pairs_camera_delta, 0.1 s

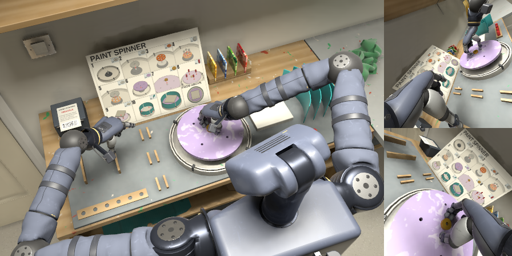R 67 -1 1351, 4 58 82, -71 -56 43, 38, tips 15 21 124, 23 73 126, 6 73 125, -10 41 66, -21 40 59. L -224 37 1231, 16 39 91, -51 82 -26, 72, tips 15 13 123, 16 -105 124, 6 -43 74, -10 -40 67, -21 -39 60. Base. Camera 1199, -3 -58 -82

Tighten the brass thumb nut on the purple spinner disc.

R: position x=+0 y=-1 z=+1 rotation rx=-0.9 ry=-10.4 rz=-14.2 grip=+1 thumb thumb_x=+0 thumb_y=+0 thumb_z=+0 index index_x=+0 index_y=+0 index_z=+0 middle middle_x=+0 middle_y=+0 middle_z=+0 ring ring_x=+0 ring_y=+0 ring_z=+0 little little_x=+0 little_y=-1 little_z=+1 | L: position x=-1 y=+0 z=+0 grip=+1 thumb thumb_x=+0 thumb_y=+0 thumb_z=+0 index index_x=+0 index_y=+0 index_z=+0 middle middle_x=+0 middle_y=+0 middle_z=+0 ring ring_x=+0 ring_y=+0 ring_z=+0 little little_x=+1 little_y=+1 little_z=+1 | base forward=+0 left=+0 turn_left=+0.0
